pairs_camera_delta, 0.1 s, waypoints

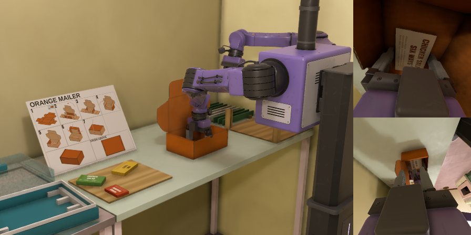R 233 -155 2178, -25 97 3, 73 21 -65, 40. L 95 122 2091, -1 96 29, -73 -21 65, 94. Base. Camera 1554, 1 -96 -29

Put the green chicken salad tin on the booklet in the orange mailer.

R: position x=+0 y=+0 z=-1 rotation rx=+0.3 ry=-0.6 rz=-0.2 | L: position x=+1 y=-74 z=-33 rotation rx=+0.1 ry=+0.1 rz=+0.2
